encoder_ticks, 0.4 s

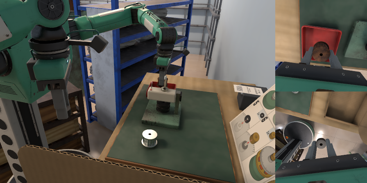R joints 112 67 -85 121 -69 106 -150, 441 -320 238, 0 1 -100, 47 -88 0, 28. L joints 106 46 -106 106 99 -83 57, 567 228 85, -1 0 -100, 0 -100 0, 47. Torso joints 556. Camera 699 -624 476, -25 85 -47, 96 29 1
3322,2807,1083,3425,1265,3259,338,28,3253,2576,837,3254,3178,1107,2702,47,556

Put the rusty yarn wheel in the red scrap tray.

3322,2807,1083,3425,1265,3259,338,0,3243,2575,834,3254,3169,1116,2704,37,556
